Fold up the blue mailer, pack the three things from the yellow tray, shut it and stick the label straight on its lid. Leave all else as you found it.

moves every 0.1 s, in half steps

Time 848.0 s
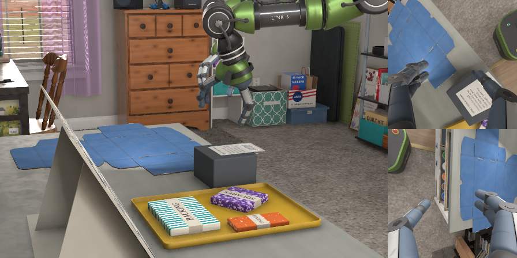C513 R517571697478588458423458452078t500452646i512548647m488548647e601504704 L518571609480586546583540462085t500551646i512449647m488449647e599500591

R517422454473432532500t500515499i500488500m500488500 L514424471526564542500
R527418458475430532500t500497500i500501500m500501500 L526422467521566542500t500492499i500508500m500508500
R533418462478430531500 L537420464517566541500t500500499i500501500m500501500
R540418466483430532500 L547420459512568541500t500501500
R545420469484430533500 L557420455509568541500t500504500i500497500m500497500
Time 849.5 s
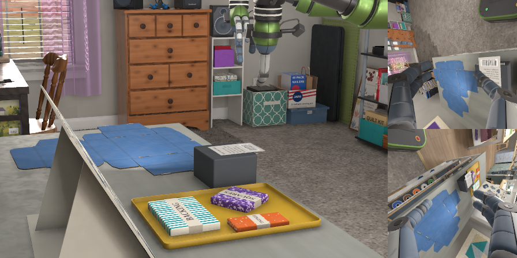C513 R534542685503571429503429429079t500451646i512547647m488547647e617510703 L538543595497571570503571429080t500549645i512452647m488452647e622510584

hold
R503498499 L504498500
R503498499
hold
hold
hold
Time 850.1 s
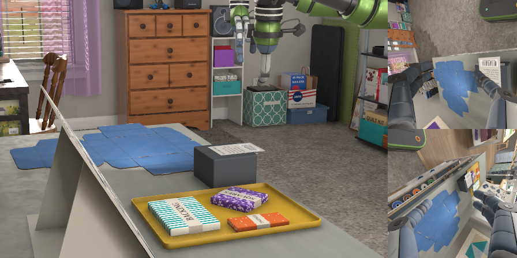C513 R534542685503571429503429429079t500451646i512547647m488547647e617510703 L539542595497571570503571429080t500549645i512452647m488452647e623510585

B503497502
B508490506
L502498501 B515483511
B522476516
B528470520
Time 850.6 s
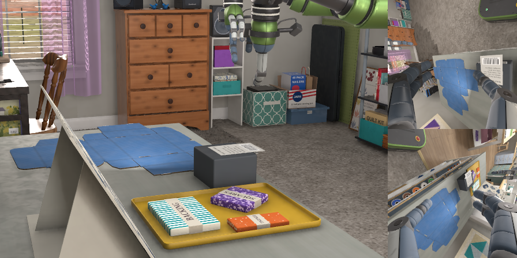C513 R529542686505571430505429429079t500451646i512547647m488547647e610510707 L535542596494571571505571430080t500549645i512452647m488452647e618510589

B533463523
B537459527
R503498502 B541455530
B545452532
B547448534
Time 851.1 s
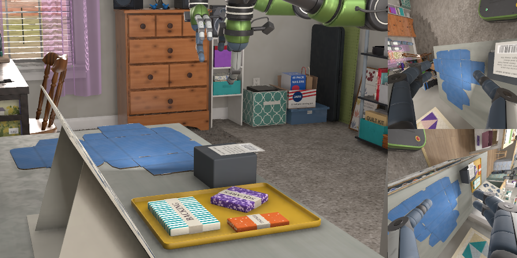C513 R504542693512571430512429430079t500451646i512547647m488547647e583510722 L519542604488571569512571430080t500549645i512452647m488452647e603510605

B549447535
B550446536
B550446535
B549447535
B547450533
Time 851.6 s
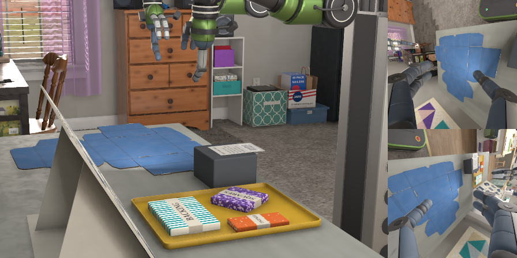C513 R471542698521571432521429433079t500451646i512547647m488547647e547510736 L497542612479571567521570432080t500549645i512452647m488452647e581510623

B544453532
B540456529
B535460526
B531466522
B525472519
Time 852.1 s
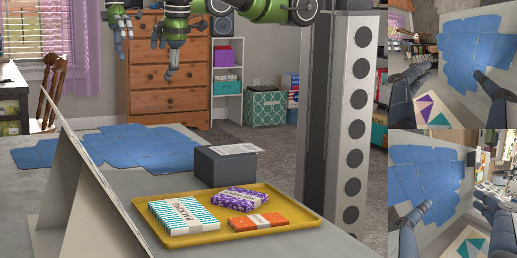C513 R445542699528571435527429435079t500451646i512547647m488547647e517510744 L480542616472571565528570435080t500549645i512452647m488452647e563510635

L506498499502500501500 B520478515
L505500496 B513485510
B507492505
hold
hold
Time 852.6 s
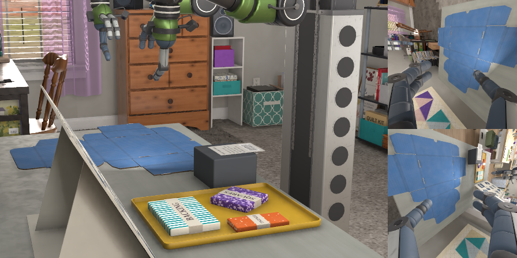C513 R437542698530571436530429436079t500451646i512547647m488547647e507510746 L475542616470571564530571436080t500549645i512452647m488452647e557510638

hold
hold
hold
hold
hold
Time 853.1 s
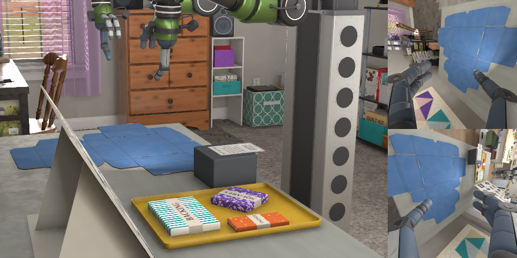C513 R437542698530571436530429436079t500451646i512547647m488547647e507510746 L475542616470570564530571436080t500549645i512452647m488452647e557510638

hold
hold
hold
R502508501e497508498 L502508501e497508498
R500522500e497520498 L500520500e497520498
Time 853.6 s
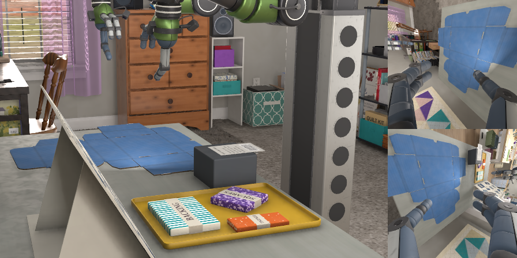C513 R438542698530571436530429436079t500451646i512547647m488547647e507510746 L475543616470570564530571436080t500549645i512452647m488452647e557510638

R500538500e497538498 L500538500e497538498
R502554501e498550499 L502554501e498550499
R502564501e500556500 L502566501e500556500
R502566501e500558500 L502566501e500558500
R502562501e498558499 L502562501e498558499
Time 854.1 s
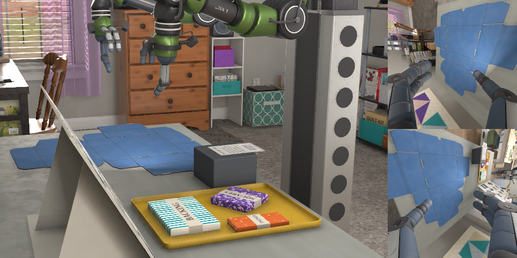C513 R437553698530571436530429436079t500451646i512547647m488547647e507520746 L475553616470570564530571436080t500549645i512452647m488452647e557520638

R502560501e498558499 L502560501e498558499
R502558501e498558499 L502558501e498558499
R502556501e498558499 L502554501e498558499
R502556501e498558499 L502556501e498558499
R502554501e498558499 L502554501e498558499
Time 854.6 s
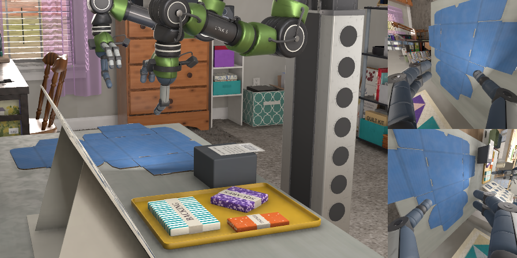C513 R437565698530571436530429436079t500451646i512547647m488547647e508531746 L475565616470570564530571436080t500549645i512452647m488452647e557531638

R502556501e498558499 L502556501e498558499
R503552499e497558498 L502552501e497558498
R503542499e496554500 L502542501e495554497
Re496538500 Le497538498
R502510501
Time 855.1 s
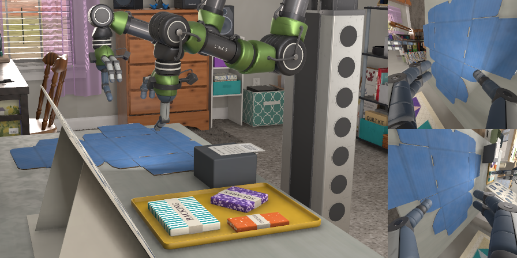C513 R437575698530571436530429436079t500451646i512547647m488547647e507542746 L475575616470570564530571436080t500549645i512452647m488452647e557542638

L503502499
hold
hold
hold
R483526494 L481528497
R464554487 L458554492
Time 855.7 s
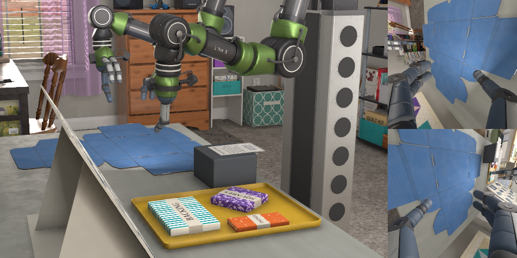C513 R437575698530571436530429436079t500451646i512547647m488547647e507543746 L475576616470570564530571436080t500549645i512452647m488452647e556543638

R443580481 L438580489
R438592478 L430590487
R443598478 L437598491
R457600482 L449598494
R475582487 L469582500497500501500
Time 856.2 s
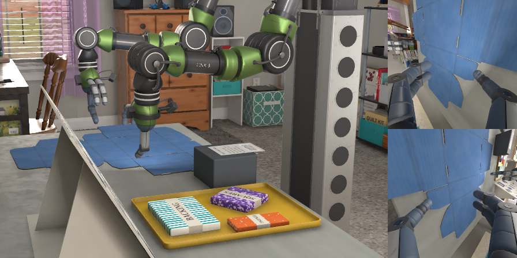C513 R426593694530570436529429436079t500451646i512547647m488547647e497539743 L462593614471570565530571436080t500549645i512452647m488452647e547539634

R490558494 L487558501
R499532497 L496532502
hold
R504512498500502500500t500494500
Rt500492500 Lt500506501
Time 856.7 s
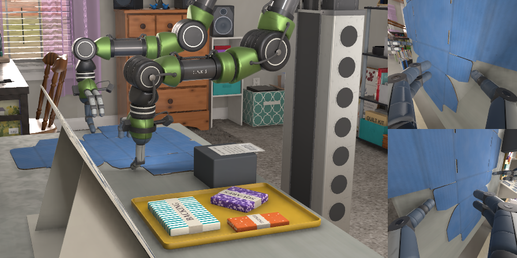C513 R424600693529571436530430435073t500457646i512547647m488547647e495538742 L460600613471571563529570435074t500544645i512452647m488452647e545538633

Rt500491500 Lt500508501
Rt500489500 Lt500510501
Rt500488500 Lt500511500
Rt500487500 Lt500512500
Rt500486499 Lt500513500
R503508495t500485499 L498508506t500514500
R503506492t500484499 L495504508t500515500
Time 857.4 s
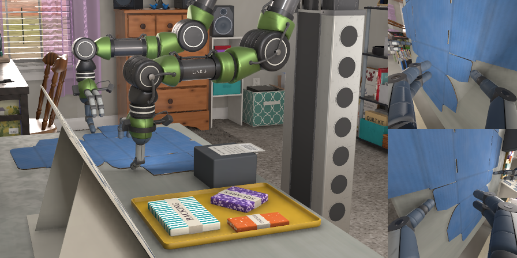C513 R424600693529572436530430435074t500456645i512547647m488547647e495538742 L460600613471572563530569435074t500544646i512452647m488452647e545538633

R505504489t500483499 L493502512t500516499
R506504483t500483499 L489504517504502500500t500516499
R509506478t500483499 L488506523t500515499
R513508472497500498500 L487508528
R513508472 L489508529
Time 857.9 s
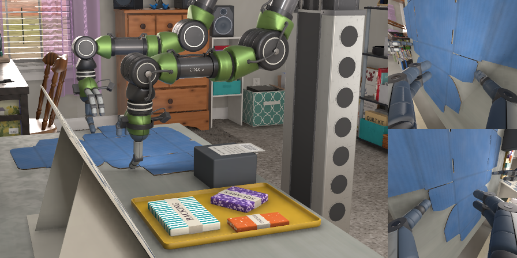C513 R425598691528572437530431434081t500449645i512547647m488547647e496538741 L459598615471572563530569434082t500551645i512452647m488452647e544538633

R512504477 L492504524
R511500483t500491500 L497498517t500508499
R509494489t500494500 L499492513t500505500
R508488491t500497501 L498486511t500503500
R508478491t500500501 L500476512t500499500
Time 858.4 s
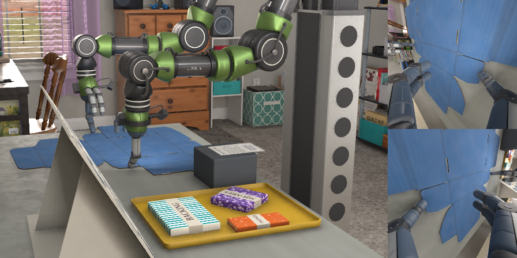C513 R425597688528572437529431434089t500441645i512547647m488547647e496539740 L457597618472572563530569434089t500559645i512452647m488452647e544538634

R509468489t500502501 L499466513505500503500t500497501
R510456488492500497500t500506501 L498456515507500504500t500494501
R513452482487500494500t500509501 L495452518510500506500t500491501
R516450479478500491500t500512501 L494452525520500510500t500488501
R516454475469498485500t500516501 L492456528529500514500t500485501
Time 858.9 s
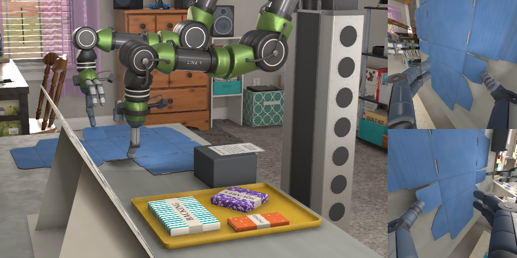C513 R426589686529569434528427437094t500437644i512547647m488547647e497539740 L456589620470569566528573437092t500562644i512452647m488452647e545539635

R518462471460498482500t500520502 L490462531542500517500t500482501
R520472465453498477500t500523502 L487472536548502521500t500479502
R524486458447498476500t500524502 L485486543554502522500t500479502
R524502454448498474500t500518501 L484502544554502522500t500488502
R520508461457500478500t500502501 L485506538543500518500t500500501
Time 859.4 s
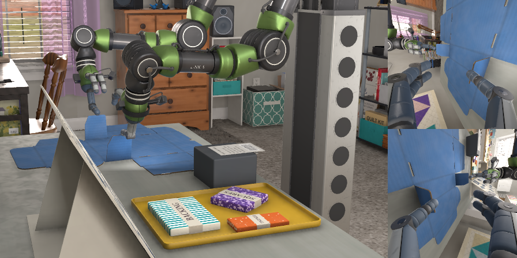C513 R429582680537545419519411459064t500466645i512547647m488547647e495538742 L454582626464545582518589459065t500534645i512452647m488452647e545538632

R520508465469502485500t500494501 L487508536529498514500t500508501
R522514462485502493500t500489502 L486514541513498506500t500512501
R524522458499500502500t500486501 L483524546500498500500t500515501
R524534454511500505500t500484501 L481536549489500495500t500517501
R523540453516500508500t500488500 L479542548483500494500t500512500
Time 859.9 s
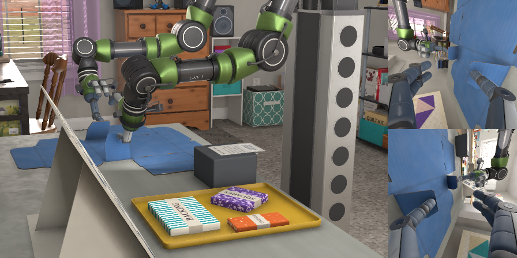C513 R433585672539535415514406468074t500456646i512547647m488547647e496539741 L450586634461535585515594468076t500546646i512452647m488452647e544538634

R522546457521500508500t500490499 L482546543479500492500t500508499
R520546465521500511500 L488546535479500492500
R515542476520500510500 L492540528482500491500
R509526486516500508500 L497524517484500492500
R501490503516500508500t500499500 L503490499482500491500t500501500
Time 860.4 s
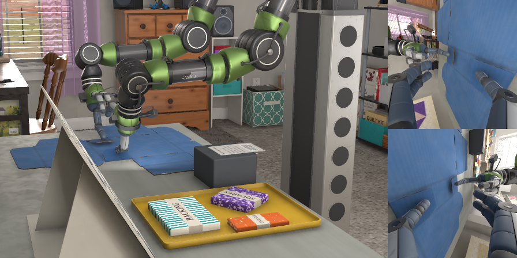C513 R436594665536549420520413456082t500448645i512547647m488547647e498539737 L447594641464548580520588456083t500552645i512452647m488452647e543538637

R492460524519500507500t500499500 L512460477479500492500t500501500
R477448556522500509500 L525448445478500491500t500499500
R469454575521500508500t500501500 L534454427479500492500
R475470562515500507500t500502500 L531470439t500498500
Rt500503500 Lt500497500
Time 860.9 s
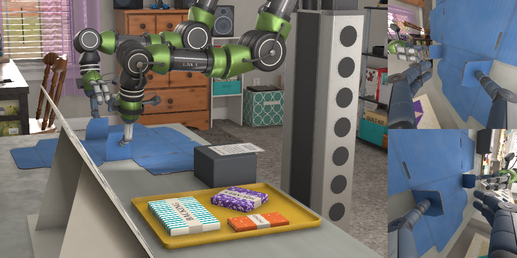C513 R432587675533560427525420445082t500448645i512547647m488547647e498539739 L451587631467561572525580445082t500552645i512452647m488452647e544539637

R496494514
hold
hold
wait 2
L502500501
L500500500
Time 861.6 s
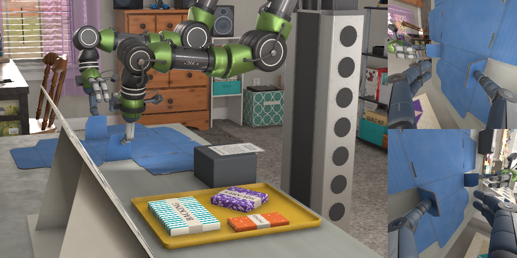C513 R431587677533562428525421444080t500450645i512547647m488547647e498539739 L452587630468561572525579444080t500549645i512452647m488452647e544539636

hold
hold
hold
R502502501506500506500t500502501i500499500m500499500 L502502501491500499500t500498500i500501500m500501500
R502504501512502510500t500505501i500497500m500497500 L502504501483498497500t500495500i500503500m500503500
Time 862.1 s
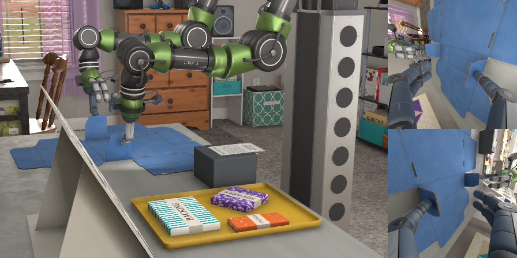C513 R431587677532563429526422443079t500451646i512547647m488547647e498539739 L452587629468563571525578443079t500549645i512453647m488453647e544539636

R502508501519502514500t500517499i500488499m500488499 L502508501475498494500t500483499i500512499m500512499
R503508499521502516500t500504500i500496500m500496500 L502508501473498495500t500494500i500505500m500505500
R503508499523502517500t500503500i500496500m500496500 L502508501473498495500t500497500i500505500m500505500
R500508500522502518500t500506500i500494500m500494500 L501508503473498495500t500493500i500506500m500506500
R502510501522502518500t500517497i500487498m500487498 L501508503473498495500t500484498i500513499m500513499
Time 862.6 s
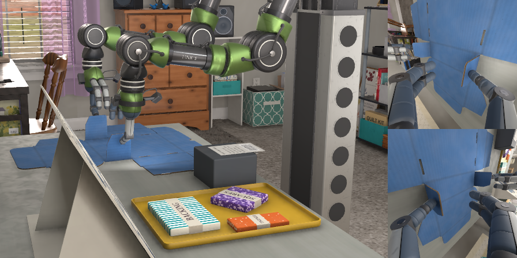C513 R431589677524574438532433433063t500460646i512540647m488540647e501540738 L452589629469574559529567431062t500539645i512461647m488461647e545539640

R502510501522502518500t500503500i500497500m500497500 L501508503473498495500t500497500i500503500m500503500
R503510499523502517500t500504500i500497500m500497500 L502510501473498495500t500497500i500504500m500504500
R502508501523502517500t500498501i500501501m500501501 L502508501473498495500t500503501i500499500m500499500
R502508501523502517500i500498500m500498500 L502510501473498495500i500502500m500502500
R502508501523502517500t500502500i500496500m500496500 L501508503474498496500t500498500i500504500m500504500
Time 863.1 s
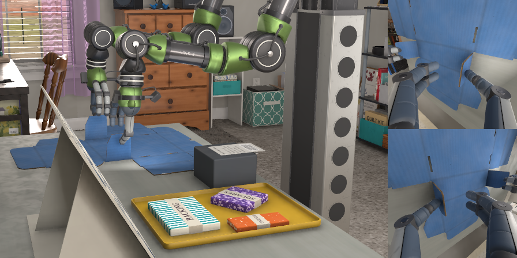C513 R431591677513586451539450423048t500468645i512533647m488533647e504541736 L452591629472586542533550420048t500532645i512467646m488467646e545540643

R503508499523502517500t500504500i500497500m500497500 L501510503474498496500t500496500i500503500m500503500
R503510499523502517500t500514497i500490498m500490498 L501510503473498495500t500486497i500509498m500509498
R502510501523502517500t500503500i500495500m500495500 L501510503473498495500t500496500i500504500m500504500
R502510501521502516500t500505499i500495499m500495499 L502510501473498495500t500492498i500508499m500508499
R498510506518502513500t500513496i500489498m500489498 L502508497477498495500t500484495i500514497m500514497
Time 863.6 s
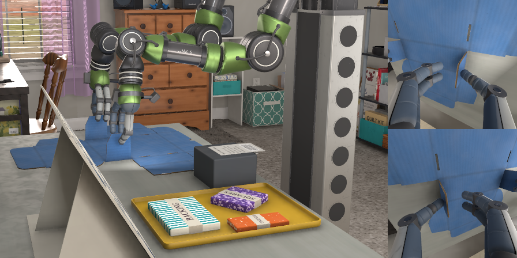C513 R430594677502593465542467416032t500476644i512525646m488525646e506541734 L452594629475593525535533413030t500523644i512476646m488476646e545540646

R496510510515502510500t500518493i500486496m500486496 L504510493482498495500t500479492i500518495m500518495
R493510515512500507500t500525489i500480494m500480494 L505508489486498496500t500475489i500521493m500521493
R493508515510500506500t500491504i500504502m500504502 L505508489489498495500t500512505i500493503m500493503
R495506511507500504500i500509504m500509504 L504506490t500520508i500487505m500487505
Rt500479509i500513505m500513505 Lt500524509i500485505m500485505
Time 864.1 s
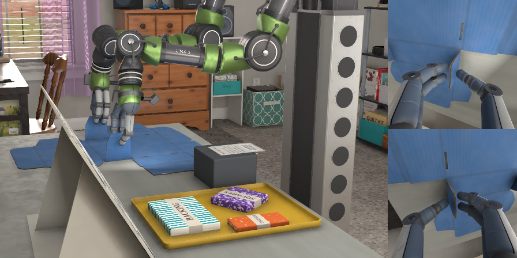C513 R429596680498596472543475413021t500481644i512519646m488519646e507541733 L453596627478596517537525410022t500520644i512481646m488480646e544540647

Rt500491503i500506502m500506502 Lt500510503i500493502m500493502
Rt500503501i500497501m500497501 Lt500496500i500504500m500504500
Lt500493499i500505500m500506500
R502498501t500507500i500494500m500494500 Li500505500
Rt500507499i500494499m500494499 Lt500495500i500505500m500505500
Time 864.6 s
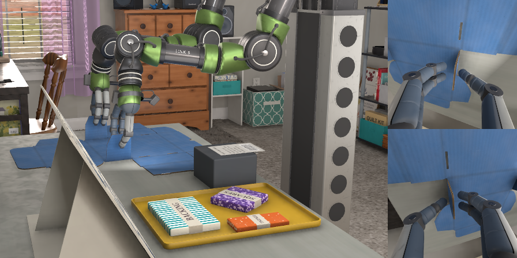C513 R429596680498596472543476413019t500482646i512518647m488518647e507541733 L453596626478596517537524410022t500520645i512481647m488481647e544540647

Rt500506499i500494499m500494499 Lt500495500i500505500m500506500
Rt500506500i500494500m500494500 Lt500495500i500505500m500506500
Rt500505500i500495500m500495500 Lt500495500i500505500m500506500
Rt500505500i500495500m500495500 Lt500495500i500505500m500506500
Rt500505500i500495500m500495500 Lt500495500i500505500m500506500
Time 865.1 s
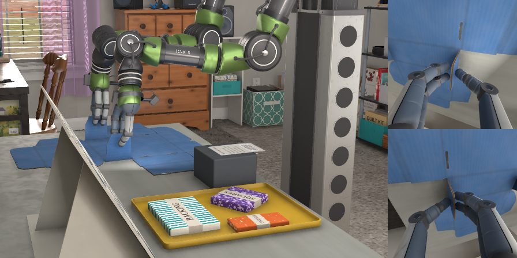C513 R429596680498596472543476413003t500490646i512510647m488510647e506541733 L452596626478596517537524410007t500513646i512488647m488490647e544540647

Rt500505500i500495500m500495500 Lt500495500i500505500m500506500
Rt500501500i500495500m500495500 Lt500495500i500505500m500506500
Rt500506497i500495498m500495498 Lt500499500i500506500
Rt500519490i500486493m500486493 Lt500488494i500509496m500510495
Rt500530480i500478487m500478487 Lt500476486i500517491m500519489
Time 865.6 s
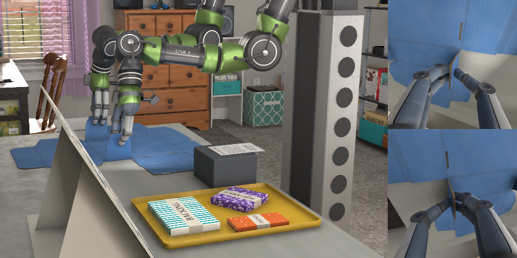C513 R429596680498596472543476413000t500492645i512507647m488507646e506541733 L453596626478596517537524410000t500510645i512494647m488494647e544540647

R498498499t500532478i500476486m500476486 L500500500t500468477i500523485m500526483
R487498494i500475486m500476486 L487498494t500470479i500522486m500525484
R471498489t500530480m500475486 L472498487t500470480i500523486m500526484
R459498486 L461498483t500471482
R453498485 L454498483
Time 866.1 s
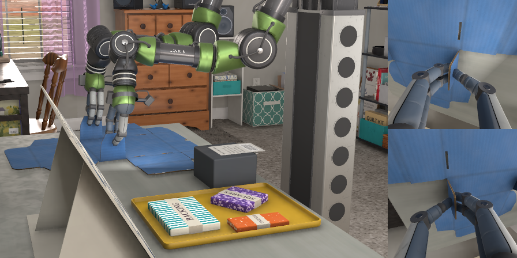C513 R424596678498596472543476413000t500494644i512507646m488507646e503539731 L448596625478596517537524410000t500507644i512494646m488494646e540538646

R451498484 L452498482
R455498486t500523486i500481490m500481490 L454498483t500478487i500518490m500520489
R469498490t500508496i500493497m500493497 L467496489t500492496i500506497m500507497
R484498495t500499500i500501500m500501500 Lt500501500i500499500m500499500
Rt500498500i500502500m500502500 Lt500502500i500498500m500498500
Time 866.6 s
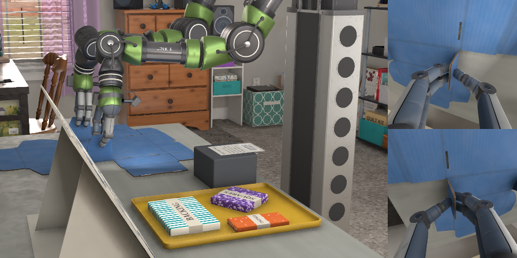C513 R417596676498596472543476413000t500492645i512509647m488508647e496536727 L441596622478596517537524410000t500509644i512493646m488493647e532534644

Rt500497500i500503500m500503500 Lt500503500i500497500m500497500
R500498500t500497500i500504500m500504500 Lt500503500i500496500m500496500
Rt500490500i500509500m500509500 Lt500509500i500491500m500490499
Rt500492501 Lt500508501m500491500
R502498501 Lt500505501
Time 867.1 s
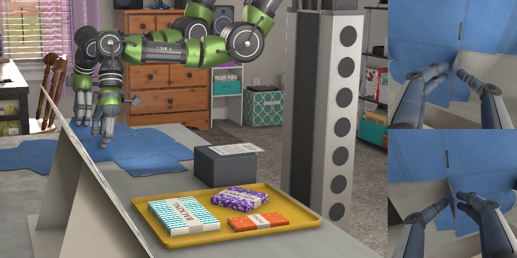C513 R417596676498596472543476413017t500483645i512517647m488517647e496535727 L441596622478596517537524410017t500518645i512484646m488484646e532534644

Rt500497500i500502500 Lt500502501
R503490502t500496500i500504500m500504500 L503492499t500505500i500494500m500495500
R502454501t500488500i500511500m500512500 L503456499t500513500i500486500m500487500
R501420503t500480500i500519500m500519500 L504420498t500521500i500479500m500479500
R501422503t500475500i500525500m500525500 L504420498t500526500i500474500m500474500
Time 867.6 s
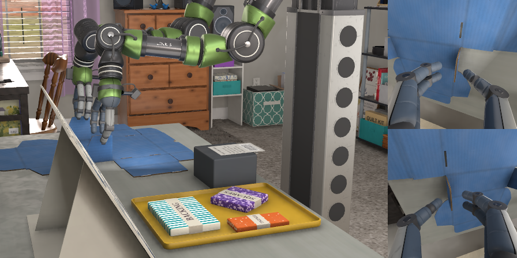C513 R417589676497596472543476413045t500468646i512530647m488530647e496536727 L441589622477596517537524410048t500533645i512469646m488468647e532534644

R502450504t500479500i500521500m500521500 Li500480500m500480500
hold
hold
hold
hold
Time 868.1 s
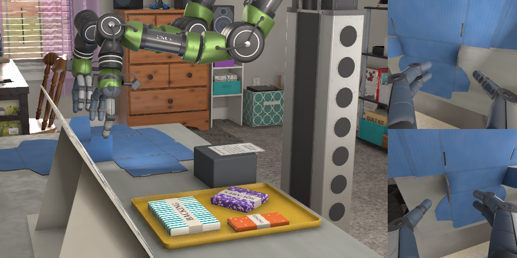C513 R417585676498596472543476413079t500451646i512547647m488547647e496535727 L441585622478596517537524410079t500549645i512453646m488453647e532534644

L502498501
R507496507 L509496501
R530492535493500493500i500501500 L546492498511502502500
R559488568482498487500 L591490498521502504500
R589494591475498480500 L628496503532502506500
R607504596470498476500 L645506513536502506500
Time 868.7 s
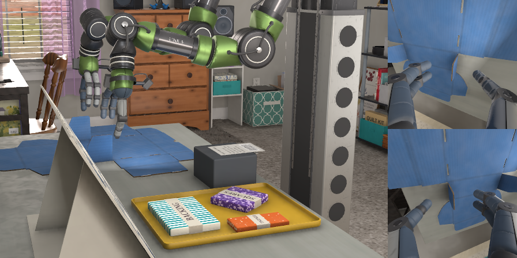C513 R423584684503594465542467415079t500451646i512548647m488548647e502540734 L451584621476594525536533413079t500549645i512453646m488453647e542539644

R617518592470498476500 L648518524538504507500
R618526586470498476500 L644526529538504507500
R618532583470496476500 L641532532538504507500
R617536581470496476500 L638536532539502506500
R613548576470496476500 L631548533539502506500
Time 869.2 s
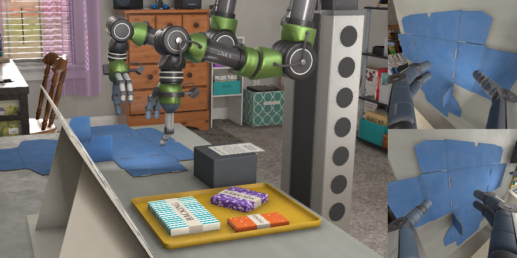C513 R447588701518583447536444425079t500451646i512548647m488548647e522546749 L480589627472583549532556423079t500549645i512453646m488453647e568546648

R602560567470498476500 L617560531536502506500
R572560543477498481500 L581560525530502505500
R541552521485498486500 L544552516521502504500
R519534500493500493500 L512534515
R510518488 L497518517
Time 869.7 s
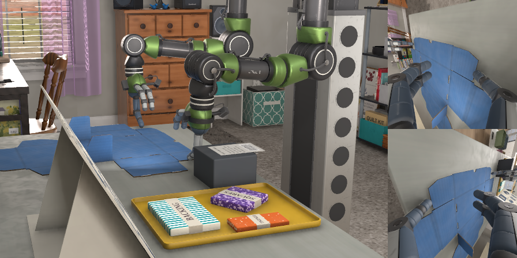C513 R461599709529571436529430435079t500452646i512548647m488548647e534547753 L495599632471571564529571436079t500548645i512453646m488453647e580547653

R510506480498500499500 L492506521
R515502476 L493502526
R513496480t500497500 L493496522t500503501
R510490485t500498501 L495490518t500502501
R507486488t500501501 L496486514
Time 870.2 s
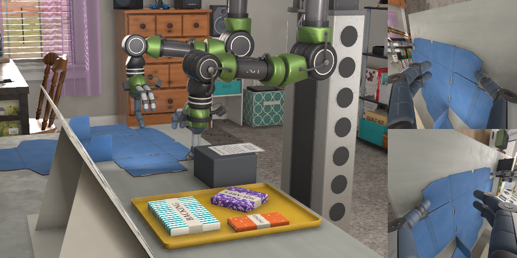C513 R462598707528572436530430435083t500447645i512548647m488548647e534547753 L494598635471572563529570434083t500552645i512453646m488453647e580547653

R506482490 L497482512t500497501
R506474490t500506501 L497474512
R509466489t500508501 L498466515t500492501
R510458485494500498500t500511501 L495458518505500503500t500490501
R513454480489500495500t500512501 L493454522511500505500t500487501
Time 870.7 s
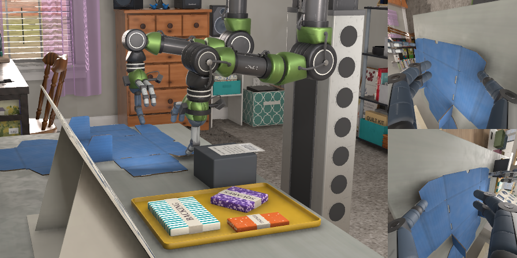C513 R462593705528572436529430435088t500443645i512548647m488548647e535547754 L493593636471572563530570435088t500558645i512453646m488453647e580547653

R513454475480500490500t500514501 L491452525521502508500t500485501
R515456472471500486500t500516501 L489454529530502512500t500483501
R517462468460498482500t500518501 L487462532540502518500t500482501
R518470464452498479500t500519501 L485472538548500521500t500481501
R520484461447498476500t500517501 L483486542553500524500t500485502
